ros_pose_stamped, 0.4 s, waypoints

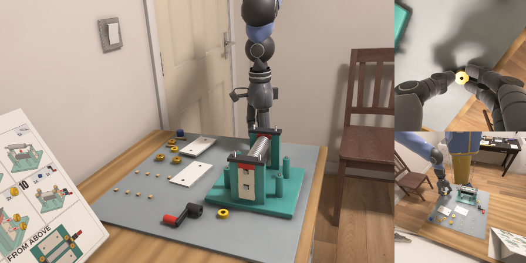R 657 -250 31, 0 0 -100, 10 -99 0, 15, tips 0 -20 176, 15 18 177, -15 18 178. Camera 778 612 429, 7 -92 -38, -100 -4 -8
pose: {position: {x: 0.6569, y: -0.2496, z: 0.0306}, orientation: {x: 0.999, y: 0.052, z: 0.002, w: 0.001}}
gripper: {position: 0.0152}
thumb: {thumb_x: 0.0000, thumb_y: -0.0198, thumb_z: 0.1761}
index: {index_x: 0.0152, index_y: 0.0176, index_z: 0.1775}
middle: {middle_x: -0.0152, middle_y: 0.0183, middle_z: 0.1780}

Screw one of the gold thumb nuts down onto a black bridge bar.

pose: {position: {x: 0.6588, y: -0.2451, z: 0.1169}, orientation: {x: 0.997, y: 0.072, z: 0.003, w: 0.000}}
gripper: {position: 0.0005}
thumb: {thumb_x: 0.0000, thumb_y: -0.0096, thumb_z: 0.1725}
index: {index_x: 0.0152, index_y: 0.0102, index_z: 0.1749}
middle: {middle_x: -0.0152, middle_y: 0.0095, middle_z: 0.1749}
